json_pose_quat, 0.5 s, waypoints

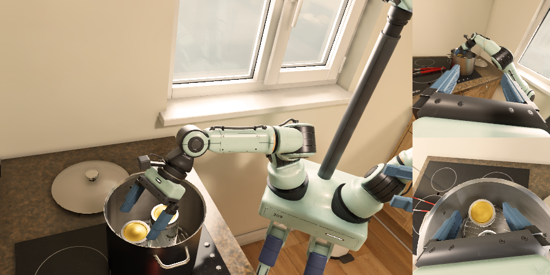R 520 -431 173, 58 -26 -77, -41 -91 0, 94. L 282 88 329, 12 -99 -7, -99 -12 7, 94. Camera 1008 -166 811, -79 -22 -57, -36 92 13
{"right": {"position": [0.520, -0.431, 0.173], "rotation": [0.071, 0.920, -0.199, 0.331], "gripper": 0.094}, "left": {"position": [0.282, 0.088, 0.329], "rotation": [0.471, 0.562, -0.467, 0.494], "gripper": 0.094}}

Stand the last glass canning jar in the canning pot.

{"right": {"position": [0.417, -0.384, 0.249], "rotation": [0.055, 0.945, -0.199, 0.254]}}
